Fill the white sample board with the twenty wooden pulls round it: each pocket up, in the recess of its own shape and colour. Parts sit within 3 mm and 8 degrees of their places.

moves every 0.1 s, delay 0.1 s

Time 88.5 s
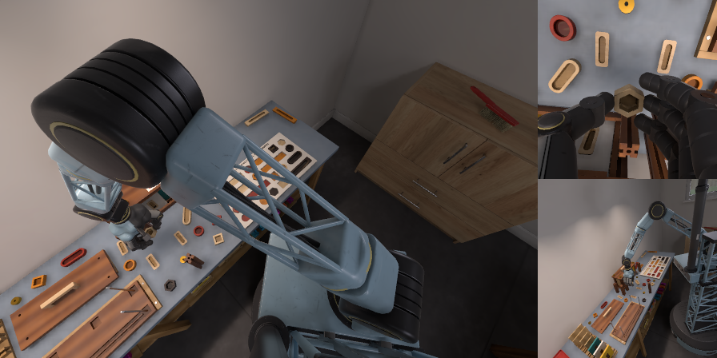C561 R393701307499600501435500424034t500472675i530522677m500529679r470521677e465546292

R516441509500508499500e534465490
R525458515499512499500e530472493
R535479523499518499500
R547498533500525499500
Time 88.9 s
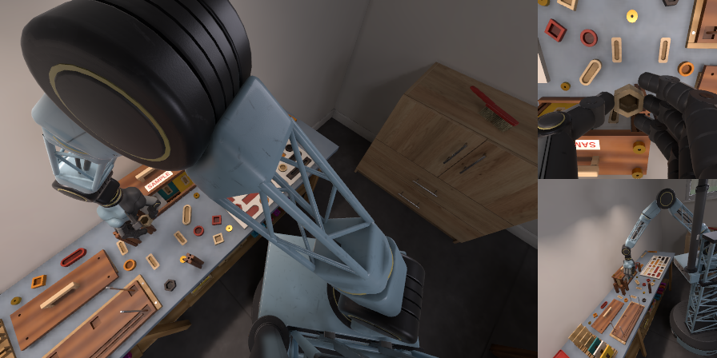C561 R400680312499600500425500433034t500472676i530522677m500529679r470521677e480531289

R555510540500529499500
R558516543500531500500
R558518544499531500500
R557519545500531500500
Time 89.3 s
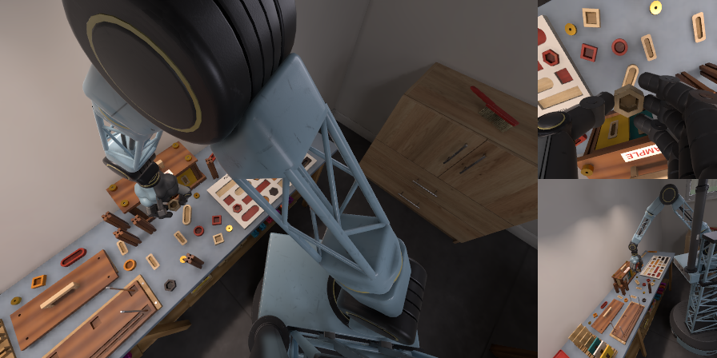C561 R421684327499600500405500468034t500472676i530521677m500529679r470521677e488526292

R556519547500531499500
R555519547500531499500e507503520
R555518548500531500500e506506522
R554518548500531500500
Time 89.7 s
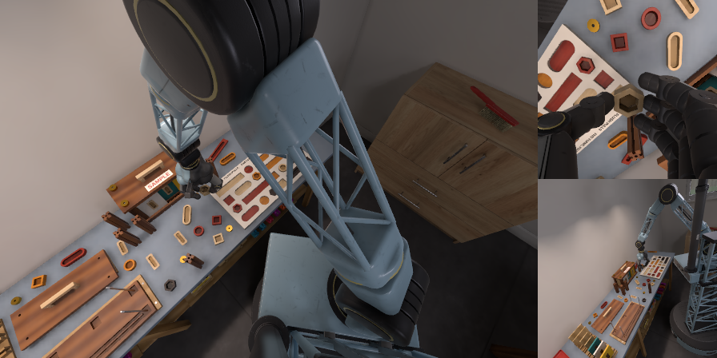C561 R443691346500600500401500511034t500472676i530521677m500529679r470521677e492527301

R553519549500532500500
R551519551501532500500
R551519552501531500500
R550518552500531500500
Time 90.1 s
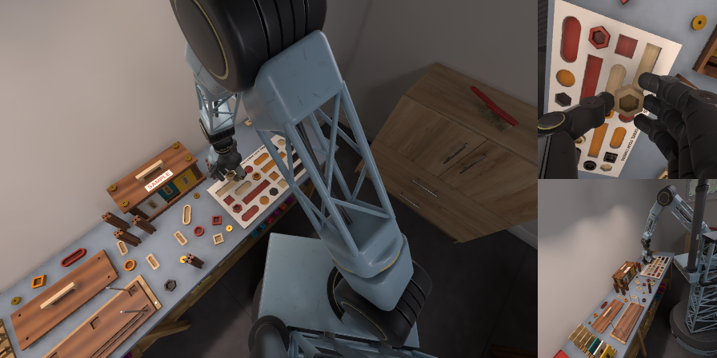C561 R464699366500600500415500553034t500472676i530521677m500529679r470521677e495531312

R550519554500531500500
R548519555500531499500
R547519555501531499500e505524533
R545518555501531500500e505526533
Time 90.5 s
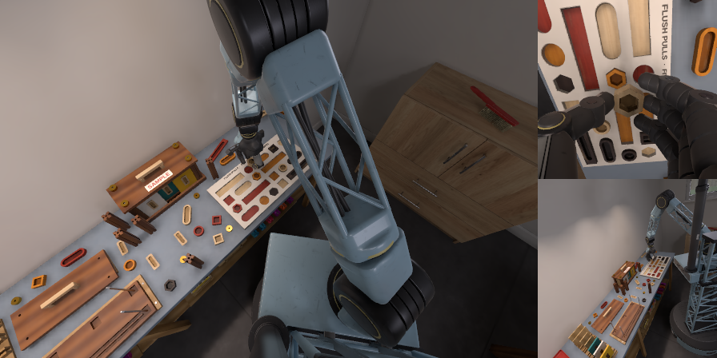C561 R483707388500600499445501584034t500472676i530521677m500529679r470521677e499538327

R545518556501531500500
R545518557501531500500
R543519558501531500500
R541519557501530500500
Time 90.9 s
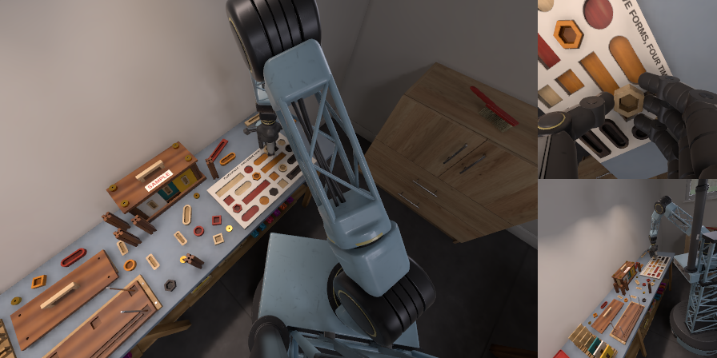C561 R501714411500600500486500599034t500472676i530521677m500529679r470521677e501550341

R535517551501526500500
R527515541501521500500
R516513527501514500500e502524516
R507514513e499517510
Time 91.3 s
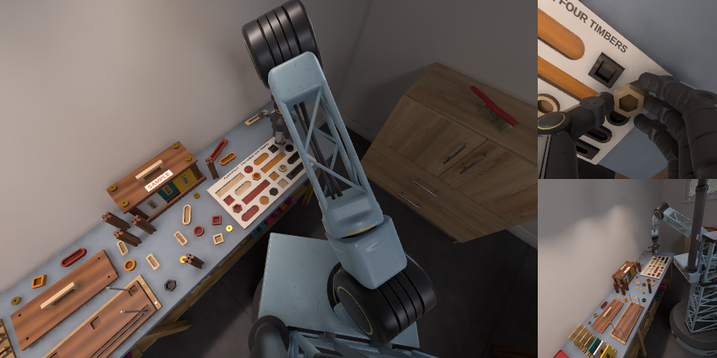C561 R514721430500600499521501598034t500472676i530521677m500529679r470521677e505564353

R501512504501502500500e498510505
R500506500e500503502
hold
hold
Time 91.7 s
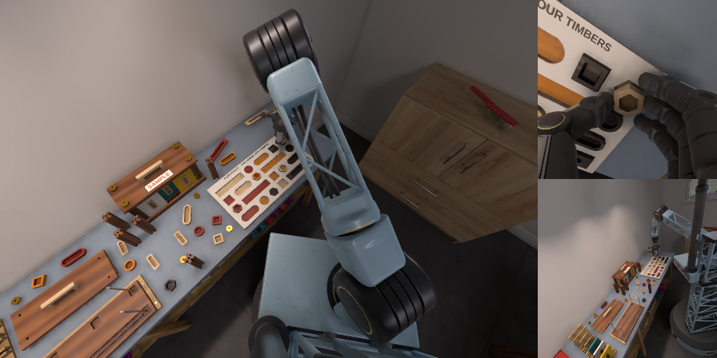C561 R515725433500600500524500597034t500472676i530521677m500529679r470521677e504569356

R500503499
R501506499
R501507499
R500505500
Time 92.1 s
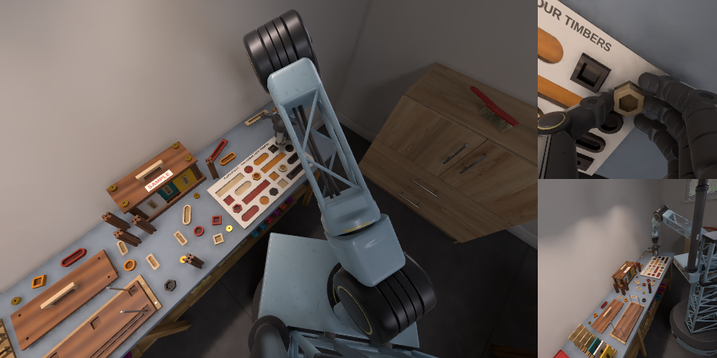C561 R515726432500600500524500597034t500472676i530521677m500529679r470521677e505569357

R500503500
R500501500
hold
hold
Rt500503500m500495499
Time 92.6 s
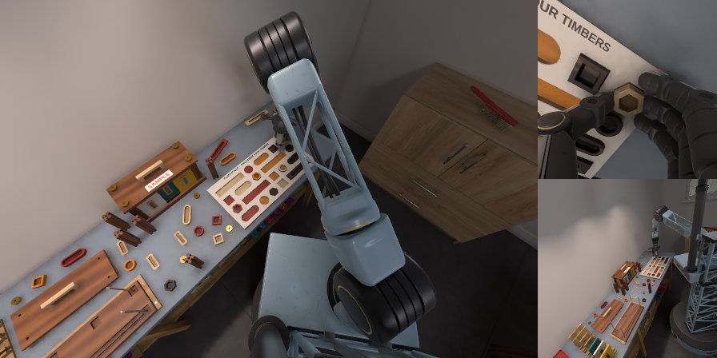C561 R515728432500600500524500597034t500472676i530521677m500529679r470521677e505570357

R500500500500500501500t500501500m500499500
Rt500499500i500501500m500501500r500501500
R500500500500500500500m500501500
R500500500t500499500i500502500m500501500r500502500
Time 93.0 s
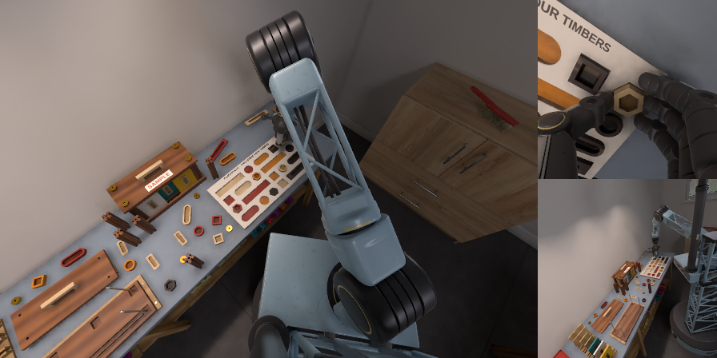C561 R515728432499600500524500597036t500471676i530522677m500530679r470521677e505570358

R500499500t500499500i500502500m500501500r500502500
Rt500495500i500506500m500505500r500506500
Rt500493499i500509500m500506499r500510500
Rt500495499m500503499
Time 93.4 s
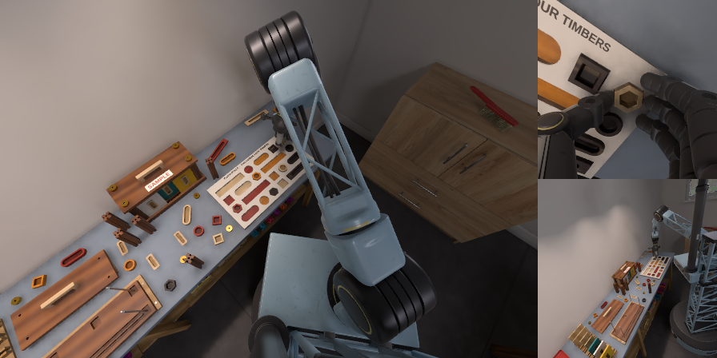C561 R515727432500600500524500597041t500469676i530525677m500533679r470525677e505570357

Rt500498500m500500499
Rm500498500
Ri500501501m500498500
R500495500m500498500
R500487501
